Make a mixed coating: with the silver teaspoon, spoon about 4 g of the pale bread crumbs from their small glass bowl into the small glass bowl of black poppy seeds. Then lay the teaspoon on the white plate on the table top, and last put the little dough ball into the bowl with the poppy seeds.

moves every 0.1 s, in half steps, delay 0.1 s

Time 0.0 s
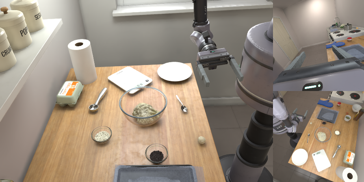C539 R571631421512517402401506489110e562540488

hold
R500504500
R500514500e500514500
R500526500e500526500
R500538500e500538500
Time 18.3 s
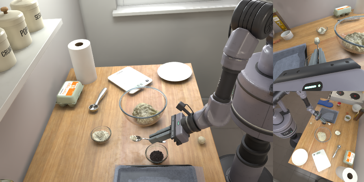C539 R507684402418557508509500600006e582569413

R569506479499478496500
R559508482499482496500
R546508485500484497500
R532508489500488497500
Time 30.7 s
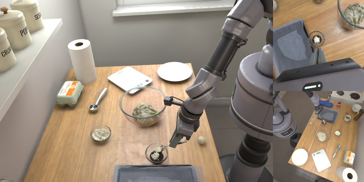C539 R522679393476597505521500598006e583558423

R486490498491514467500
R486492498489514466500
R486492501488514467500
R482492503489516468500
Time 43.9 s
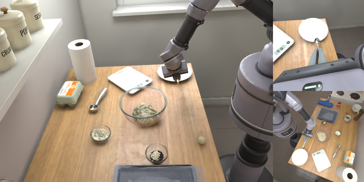C539 R541681502520578559598480493006e567561463

R505526601530524510500
R502528600530524510500
R502534600530522510500
R500540597529520509500
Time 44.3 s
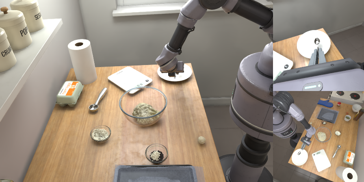C539 R542687523528567569595490471006e561574473

R499542576523518508500
R498542551518512507500
R499536528
R500528510504500502518
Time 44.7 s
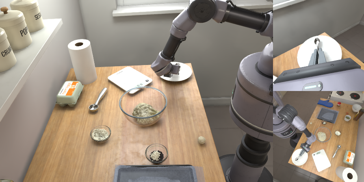C539 R542696538533557575592499460006e557587480

R500516500
hold
hold
hold
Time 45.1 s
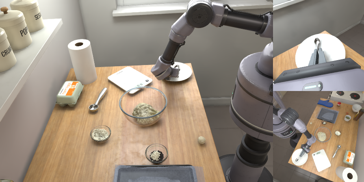C539 R542698538533557575592500460024e556589480

hold
hold
hold
R500492487494500502500
R503482470489498506500
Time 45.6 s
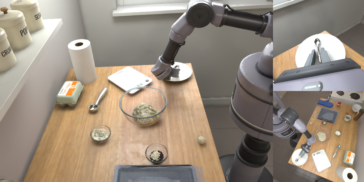C539 R542698537533559574592500460024e557587479

R506478444481498511500
R507480422475498516500
R509484411470500520500
R509486408468502521500
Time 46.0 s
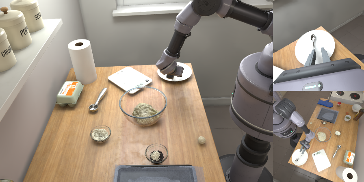C539 R543693522523573564592504462024e562572474

R509488408468504521500
R509490408468506521504
R509492408468506521500
R508492410467508522507
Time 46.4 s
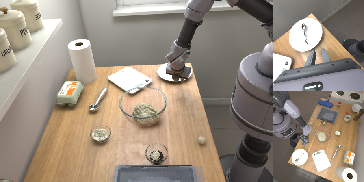C539 R545691502512588546590510458029e570558468

R509494408467510522500
R509494408468510521503
R508494407468510521500
R507494405467510519504
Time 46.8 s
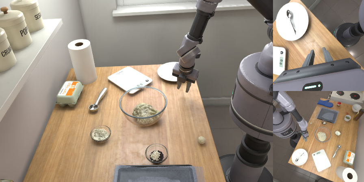C539 R548689479497598522584514448038e577549465

R509494404467510519500
R510496403467510519503
R512498412469510515500
R510502423475508513500
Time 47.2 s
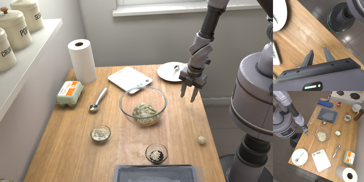C539 R549687462486599504579513440041e583544461

R510504420474506512504
R515504402471508514500
R518502390466508515500
R515502386466506515500
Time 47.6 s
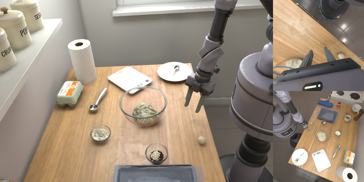C539 R552687442476596486574509433045e584543454

R514504388468504514500
R513506390470502513500
R512510402473500510500
R508516430482498506500
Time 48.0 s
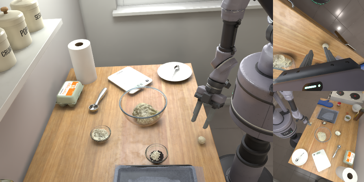C539 R555688419467589468572501430045e582548443

R506516458488498504500
R503510480
hold
hold
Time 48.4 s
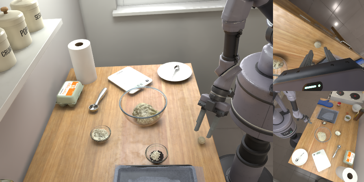C539 R555690413466587463572499431045e579552439

R499512498
R500524497
R500532497
R499534498
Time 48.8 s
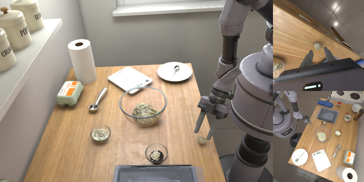C539 R555695413466587463572499431045e576556437

R500530500
R500524500500500500480
R500514500
R500506500
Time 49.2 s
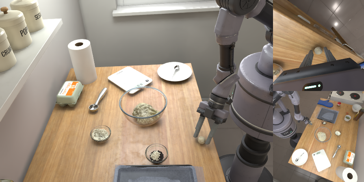C539 R555700413466586463572499431045e572562435

R500502500
hold
R500500500500500500497
hold
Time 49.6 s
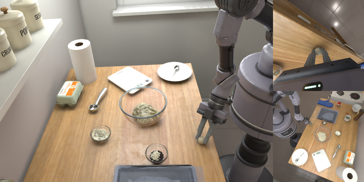C539 R555700413466586463572499431023e572562435

hold
hold
R490486497
R477470492502500499500
R455462483502502499503
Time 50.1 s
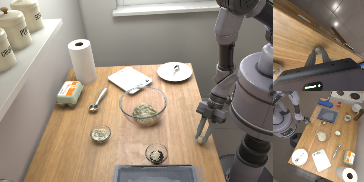C539 R553697412466587463572499431023e574558436

R435460476503504500500
R424464472507504502500
R420468470508502504500
R417474469509502506497
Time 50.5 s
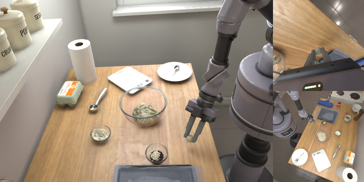C539 R537690406464588468571502429026e580553436

R415480469510504507500
R415486469509504506508
R416492470508502504500
R423500473505502504500
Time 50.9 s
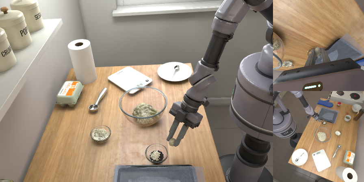C539 R519687399461588475569510428024e578555433

R429506475505502504500
R447518482
R463528487
R479532495
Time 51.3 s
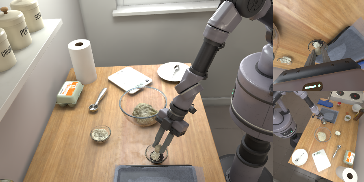C539 R508690394459589477568513428024e574563430

R491534502
R497532502
R498528501499500498509
R500518500
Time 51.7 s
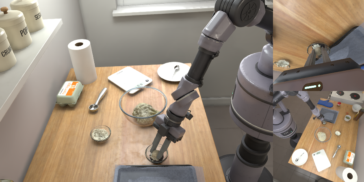C539 R507697394460589477568512428024e571569429

R500506500
hold
hold
hold
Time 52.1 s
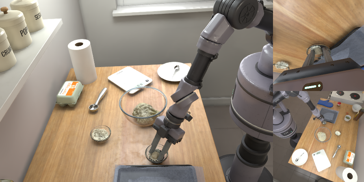C539 R507698394460589477568512428033e570569429

hold
hold
hold
R500482500501500502500
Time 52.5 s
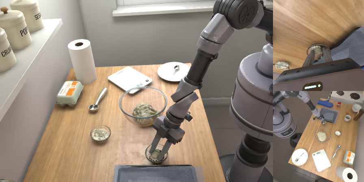C539 R507698394460589477568512428033e570569429

R503460500
R507436502501502502500
R511420504502502503500
R517414510502500503500
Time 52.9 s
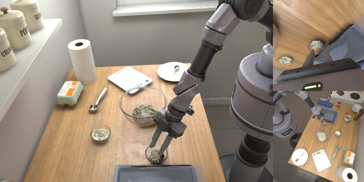C539 R508685395458588478568514428033e576559431

R521418512
R517434510503500500500
R512454506
R507478502
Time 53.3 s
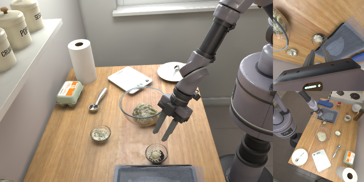C539 R511670397457588479567516428033e585548435

R503492500
hold
hold
hold
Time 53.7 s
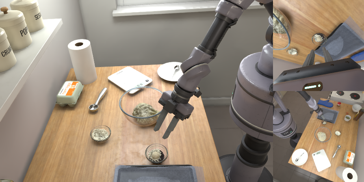C539 R512669397457588479567516428033e585548435

hold
hold
hold
hold
